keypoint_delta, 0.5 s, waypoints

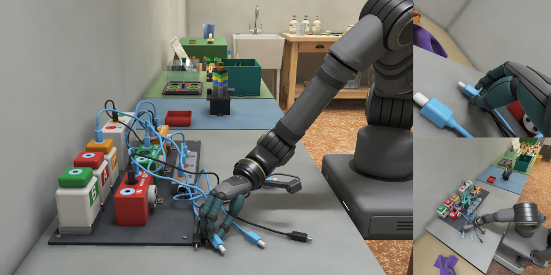R 15 391 601, -32 87 -38, -69 -49 -54, 11, tips 13 27 105, 18 53 105, 4 48 106. Base. Camera 415, 0 33 94, 100 0 0

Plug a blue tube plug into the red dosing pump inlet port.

R500498500493495494508505506t501518494i499489497m500495497
